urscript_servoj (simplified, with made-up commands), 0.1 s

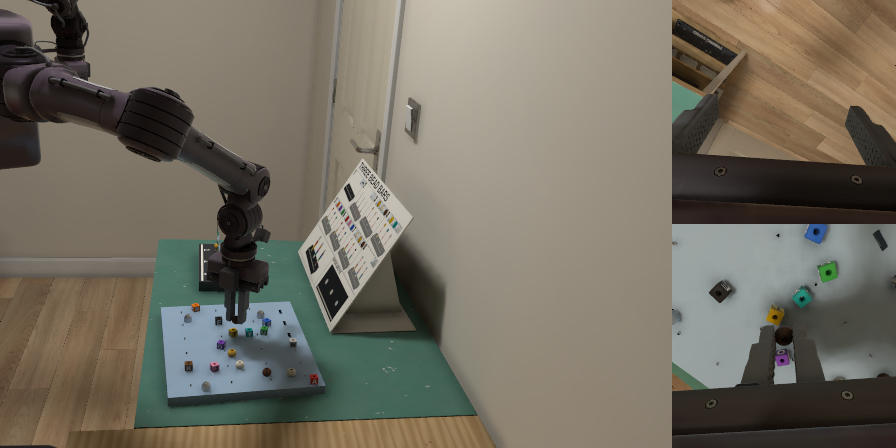R joints 93 73 -123 102 -59 -5 -94, 395 -394 69, 0 1 -100, 52 -85 0, 14. L joints 3 122 0 127 -72 27 130, 349 372 321, 0 0 -100, 0 100 0, 110. Torso joints 805. Base. Camera -267 -1477 764, 59 72 -36, 79 -61 8
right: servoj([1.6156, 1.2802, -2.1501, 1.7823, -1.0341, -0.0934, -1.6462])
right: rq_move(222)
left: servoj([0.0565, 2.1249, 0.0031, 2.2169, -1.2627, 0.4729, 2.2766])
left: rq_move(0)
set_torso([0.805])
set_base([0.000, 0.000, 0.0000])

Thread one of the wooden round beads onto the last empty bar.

right: servoj([1.6178, 1.1632, -2.0936, 1.8093, -1.0948, -0.0888, -1.5005])
right: rq_move(255)
left: servoj([0.0528, 2.1256, 0.0049, 2.2147, -1.2617, 0.4731, 2.2762])
set_base([0.000, 0.000, -0.0002])
